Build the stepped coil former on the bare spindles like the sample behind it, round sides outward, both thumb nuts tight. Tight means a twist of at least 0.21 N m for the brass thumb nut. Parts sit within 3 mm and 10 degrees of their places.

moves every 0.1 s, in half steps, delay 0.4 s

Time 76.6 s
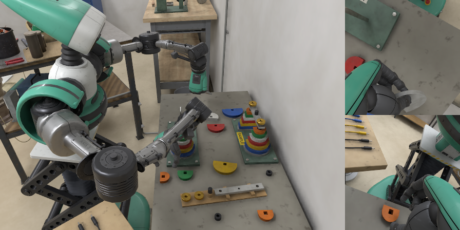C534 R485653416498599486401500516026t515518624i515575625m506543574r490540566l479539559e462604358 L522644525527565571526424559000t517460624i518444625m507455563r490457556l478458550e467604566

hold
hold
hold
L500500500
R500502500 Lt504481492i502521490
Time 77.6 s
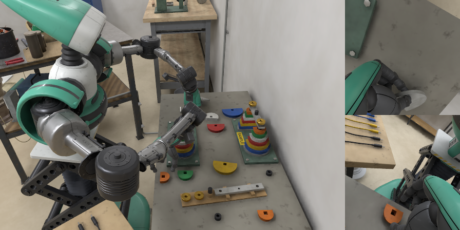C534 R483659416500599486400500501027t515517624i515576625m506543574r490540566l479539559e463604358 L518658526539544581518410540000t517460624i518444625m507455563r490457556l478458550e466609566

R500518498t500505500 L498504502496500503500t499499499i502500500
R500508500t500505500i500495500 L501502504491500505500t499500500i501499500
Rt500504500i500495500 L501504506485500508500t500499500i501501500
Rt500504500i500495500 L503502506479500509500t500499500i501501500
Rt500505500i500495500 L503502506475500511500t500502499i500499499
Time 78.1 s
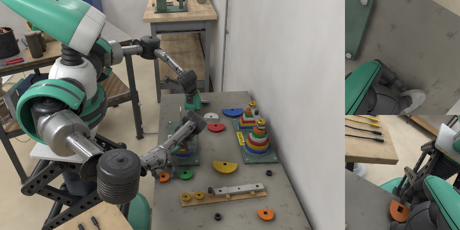C534 R483667416499599486400500503022t515521624i515573625m506543574r490540566l479539559e463607359 L518662526538545581519411540000t518462625i518443626m507455563r490457556l478458550e466609566

R498502500t500501500i501499500 L505502507471500512500t499510499i499492499m500501503r500502502l500501502
R498500500t500506499i501495499m500500499 L505504509470500514500t499504499i499498499m500501505r500502504l500502504
R501484504t500511497i501490497m500500497r500500497l500500498 L503504510468500517500t499506500i498493499m500501506l500501503
R503462508500504500500t500514496i501487496 L503502510468500517500t499504500i498494499m500500506l501502503
R508438515500516500500t501512497m500500497r500500497l501500497 L505500509466500517500t499510501i496487499m500500505r500499504l501501504
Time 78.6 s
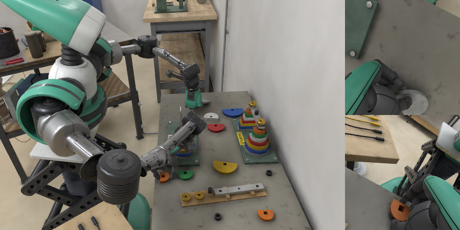C534 R483667416500599486400500503017t515523625i515568626m506543574r490540566l479539559e463607359 L518663527534560572526420555000t517463624i519441626m507455563r490457556l478458551e463609570

R513426520500534500500t501512497i502488497m500500497r500500497e502472500 L505500507466500517500t500505500i497492499m500500504r500500504
R518420526500554500500m500500497l501501498e497468494 L503498508466500515500t500508500i498489499m500500503l500500503
R518420528500568500500m500500497r500500497l500500498e488472486 L503500504470500514500i499493500r500500502
R519422532500576502500m500500497r500500497l500500498e486476486 L500500500474500514500t499509500i499490500r500500502l500500502
R523426535500578502500e484476484 L499500496477500511500t500506500i500494500
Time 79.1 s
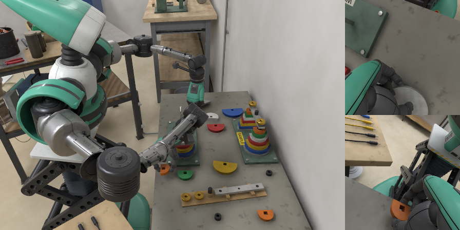C534 R484658418499599486401500510014t515526624i515566625m507543571r490540563l479539557e464605359 L519665529524583551536444575017t515474624i515427625m507456572r490459561l478461556e457610575

R528434543500578500500m500500497r500501497l500501498e486478488 L497500494481500509500t500507500i501499501
R529442552500578500500e488480489 L495500493485500508500i502503501r500501501
R535452560502578500500e493480495 L492494489485500508500i501504501
R535464562502576500500t502512498m500501498r500501499l500501499 L492494487485498508500
R535480560500568498500 L499484492489484512500
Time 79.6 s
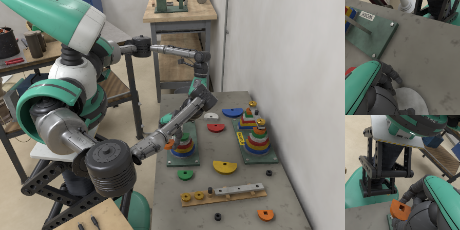C534 R488640425491599489422500562013t515526624i515566625m507543567r490540559l479539554e461598356 L519665529514594530540467585032t515483624i513415624m507456574r490459565l478461559e455611576

R529496552500558498500 L504478501495466519500
R521510537500544498500m500501499r499501499l500501499 L511476509496448527500
R513514522500528498500 L516480514496436531500e504492499
R505510509500514500500 L517484518493430533500e500494502
R501504504r500502499 L517488522490428532500e487498510
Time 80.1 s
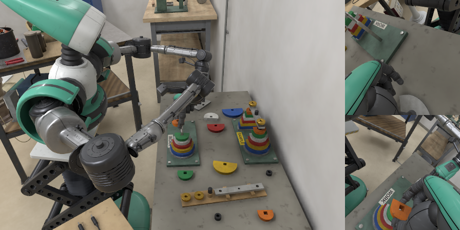C534 R497629442486599497483500598014t516526624i515566625m507544563r490541557l478541552e460593356 L518664526503598517536483592034t515487624i515419625m507456574r490460566l478461559e455612576

R498500500502500498500 L515494524486428530500e480502515
R498500500 L515498524482428529500e472504520
L513500524479430525500
R500500500 L511502523479434521500
L506504517484450514500
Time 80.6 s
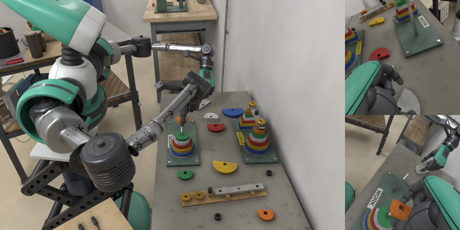C534 R500631447485599500501500600014t516526624i515566625m507545562r490543556l478542551e461593356 L520659529470595502481492598034t515487624i515419625m507456574r490460566l478461559e455611576

L503506510489468508500
L501504504494486503500
hold
L500500500500500500500
hold
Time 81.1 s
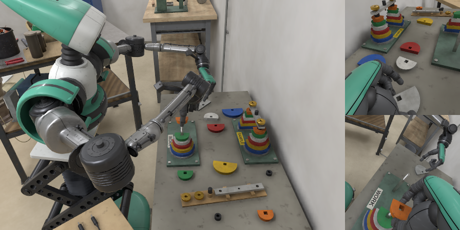C534 R500631447486599500501500600014t516526624i515566625m507545562r490543555l478542551e460593356 L523660534461586466433499574035t515487624i515419625m507456574r490460566l478461559e446612582

R498500500502500502500 L500502500
R498502498513500504500t501513497i502487497 L503508506500496500500
R497508496523502509500 L507516509500492500500
R497516496519502507500i502486496e484520484 L507522509500492500500
R498522498508500503500e491508491 L505526505
R498528500 L503526504500498500500
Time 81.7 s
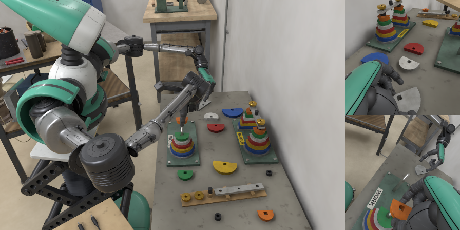C534 R500631447486599501500499600014t516526624i515566625m507545562r490543555l478542551e460593356 L523660534462585463430500572035t515487624i515419625m507456574r490460566l478461559e444613583

R498532500 L502524502t500497500i500503500
R500538500 L500518500t500495500i500505500
R500542500 L500510498i500505500
R498540498 Lt500496500i501505500
R498530500t501510498i501490498 Li500505500
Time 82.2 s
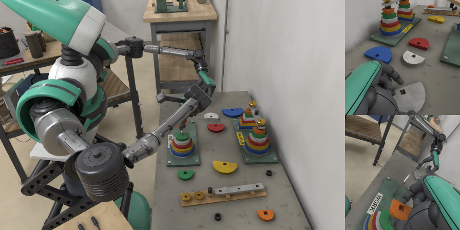C534 R499635447482598513501487599014t516526624i516566625m507545562r490543555l478542551e458597353 L524665535464585461427500568035t515487624i515419625m507456574r490460566l478461559e444614583

Rt500503499i500496499 Lt499496500i500505500
R500508498t500499500i501500500 Lt499496500i500505500
Rt500497500i501500499 L498506500t499496500i500505500
R502504500t500496501i501500500 Lt499496500i500501500
R514492498t499495501i500501500 Lt499496500
